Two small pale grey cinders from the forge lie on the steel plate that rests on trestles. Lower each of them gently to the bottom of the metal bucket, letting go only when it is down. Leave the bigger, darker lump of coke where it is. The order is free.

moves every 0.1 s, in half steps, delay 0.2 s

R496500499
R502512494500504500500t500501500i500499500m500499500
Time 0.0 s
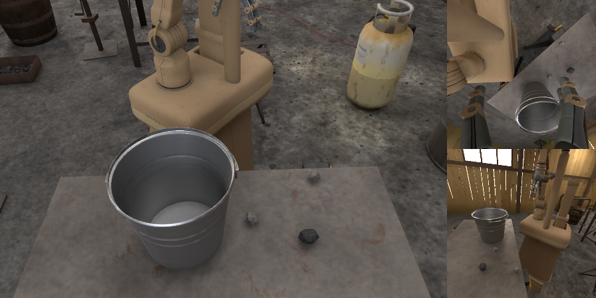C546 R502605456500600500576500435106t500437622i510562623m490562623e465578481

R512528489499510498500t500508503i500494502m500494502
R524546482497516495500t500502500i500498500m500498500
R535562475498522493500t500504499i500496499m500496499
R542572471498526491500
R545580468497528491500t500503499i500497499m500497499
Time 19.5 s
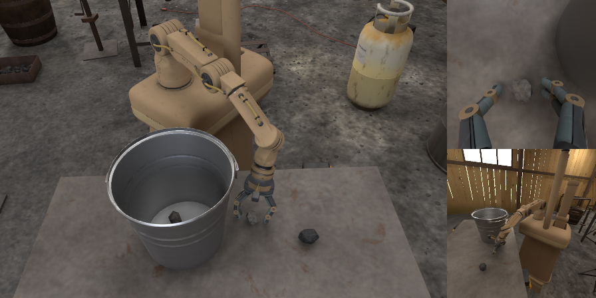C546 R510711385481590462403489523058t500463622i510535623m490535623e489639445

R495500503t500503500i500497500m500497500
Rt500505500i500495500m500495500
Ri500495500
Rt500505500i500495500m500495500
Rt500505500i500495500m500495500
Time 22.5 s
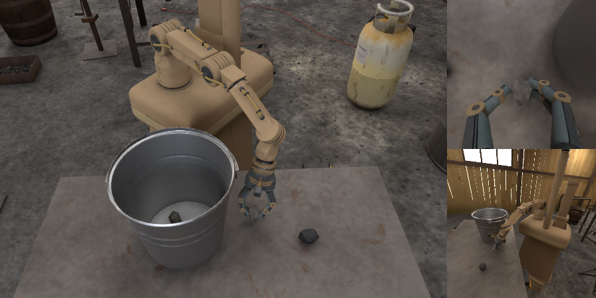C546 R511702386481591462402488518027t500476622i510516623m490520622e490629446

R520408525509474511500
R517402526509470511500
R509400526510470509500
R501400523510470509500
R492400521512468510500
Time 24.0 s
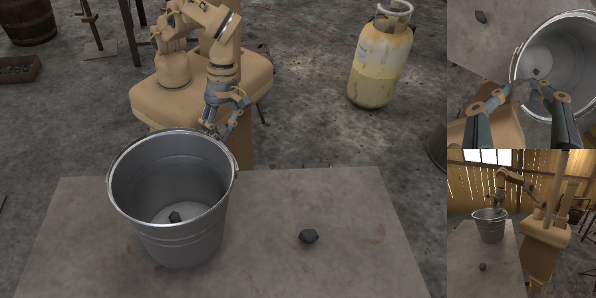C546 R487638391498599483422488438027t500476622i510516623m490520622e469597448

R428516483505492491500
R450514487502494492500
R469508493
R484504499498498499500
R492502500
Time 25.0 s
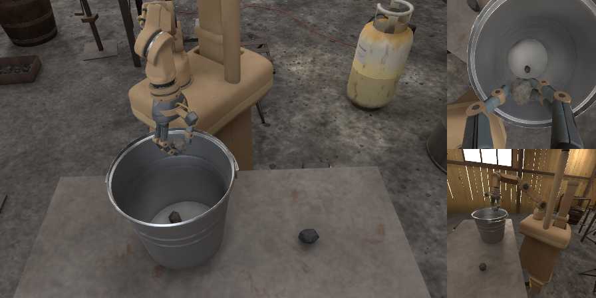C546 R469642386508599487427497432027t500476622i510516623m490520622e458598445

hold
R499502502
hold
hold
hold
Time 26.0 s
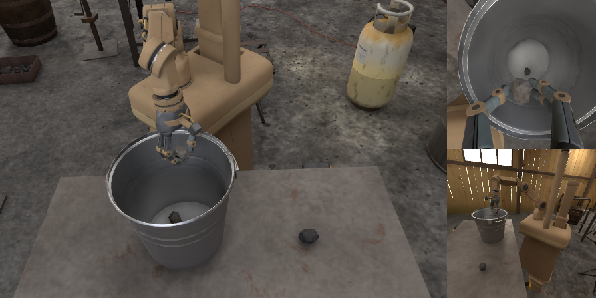C546 R470651383507599488430496429027t500476622i510516623m490520622e459600443

R512598474497484503500
R506604479498490501500
R500606485498498499500
R493606494499508498500
R487604502501516496500
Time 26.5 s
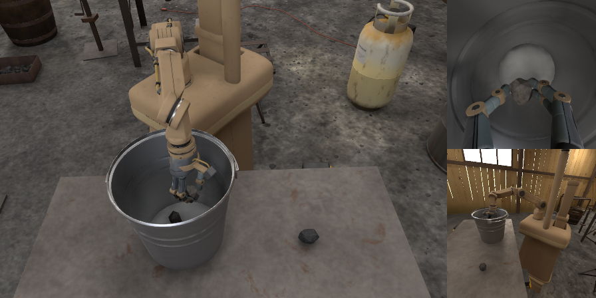C546 R473676378507599487438494422027t500476622i510516623m490520622e461610438

R486592506501518496500
R488576507501514498500
R490560505501510498500
R493548504499506498500
R495534503498504499500
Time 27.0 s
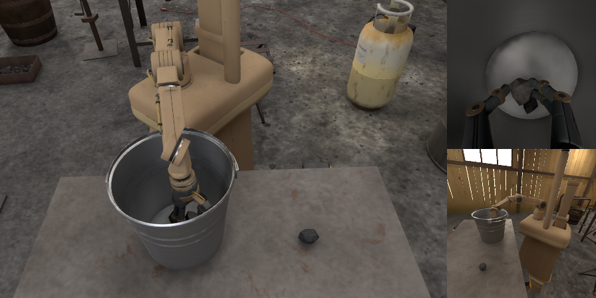C546 R471703378507599488428497431027t500476622i510516623m490520622e460624433

R497522503500502500500
R499514502
R498508501
R498504501
Ri500495499m500498499
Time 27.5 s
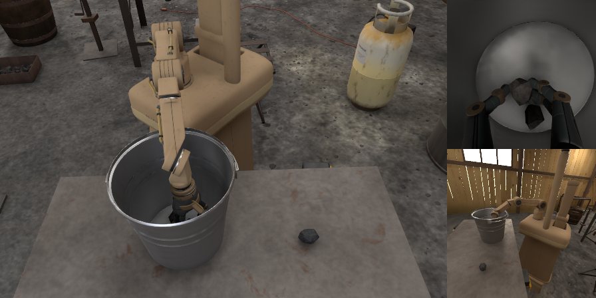C546 R470710379508599487426497432027t500476622i510516623m490520622e460628433

hold
hold
Rt500503500i500498500m500499500
Rt500499500i500500499m500500501
Ri500501500m500501500
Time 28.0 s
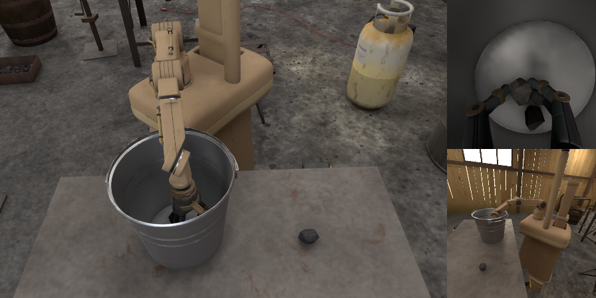C546 R470710378508599487426497432027t500476622i510516623m490519622e460629433

Rt500498500i500502500m500502500
Rt500498500i500502500m500503500
Rt500497500i500503500m500504500
Rt500492500i500513500m500508500
Rt500494500m500508500
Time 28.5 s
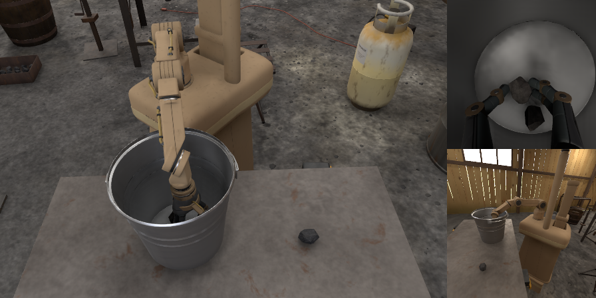C546 R470710378508599487426497432032t500474622i510518623m490522622e460629433

Rt500497500i500510500m500506501
hold
hold
Rm500501500
hold
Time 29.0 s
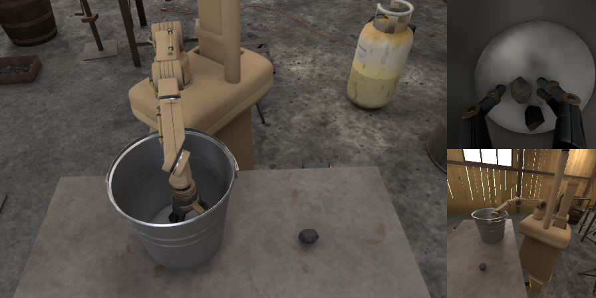C546 R470710378508599487426497432047t500469622i510530623m490530623e460629433

hold
R498478501
R497456503
R496436505498500499500
R496420505
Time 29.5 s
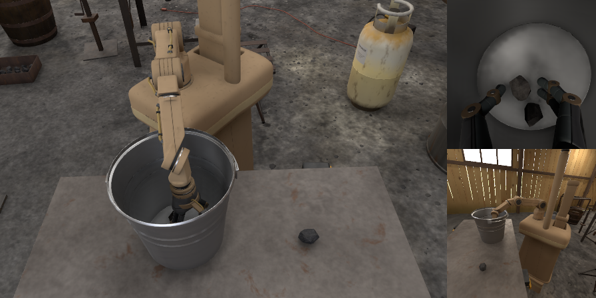C546 R470707378508599487426497432048t500469622i510530623m490531623e460627433

R495410509498500501500
R495406511495500503500
R494404513496500501500
R493404517496500501500
R491406516493502502500
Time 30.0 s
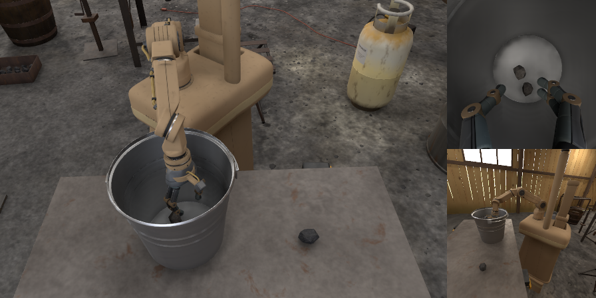C546 R469680381507598483426494432048t500469622i510530623m490531623e459605440

R491406516493502502500
R491404516495500503500
R491404516496500501500t500497500i500503500m500503500
R491406516494500500500t500495500i500505500m500504500
R492408514493500502500t500497500i500503500m500502500
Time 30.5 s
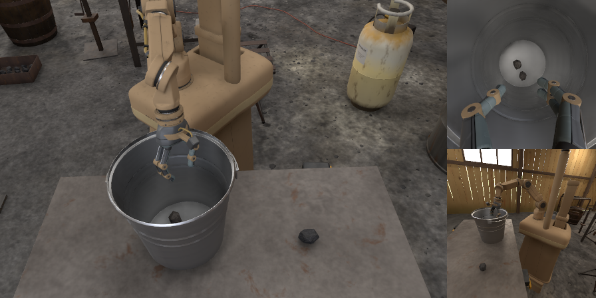C546 R467653385505597477426488434048t500468622i510531623m490531623e457592451

R492416512495500503500t500494500i500507500m500506500
R493428510496500501500t500498500i500503500m500503500
R495446509t500493500i500507500m500508500
R496462507498500499500t500492500i500508500m500508500
R495482503
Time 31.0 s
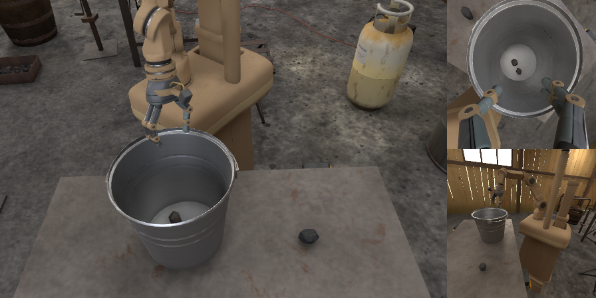C546 R466631388504596471426484435061t500462622i510537623m490537623e457587456

R496496501
hold
hold
hold
hold
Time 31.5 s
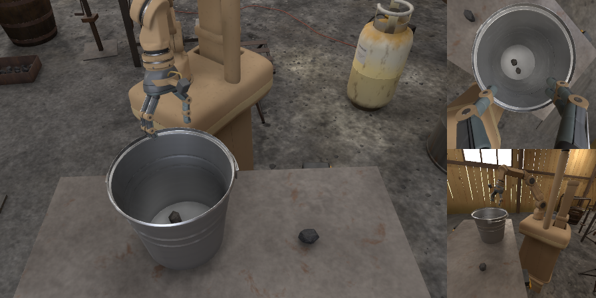C546 R465629388504596471426483435074t500455622i510544623m490544623e457587457

hold
hold
R498500501
hold
hold
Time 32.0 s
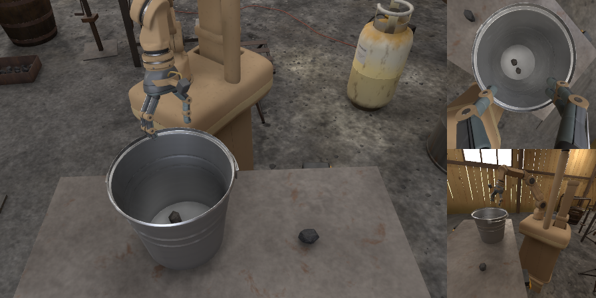C546 R465629388504596471426483435074t500455622i510544623m490544623e457587457

hold
hold
hold
hold
hold
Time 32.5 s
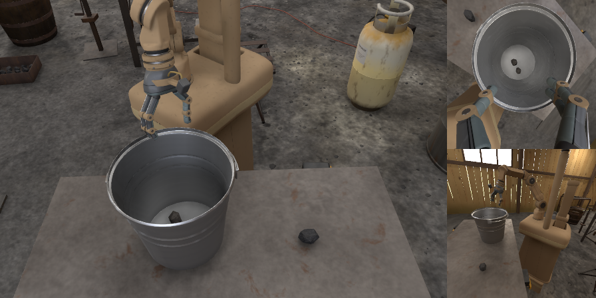C546 R465629388504596471426483435074t500455622i510544623m490544623e457587457

hold
hold
hold
hold
hold
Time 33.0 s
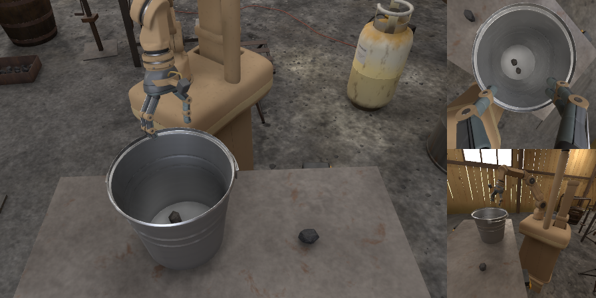C546 R465629388504596471426483435074t500455622i510544623m490544623e457587457

done
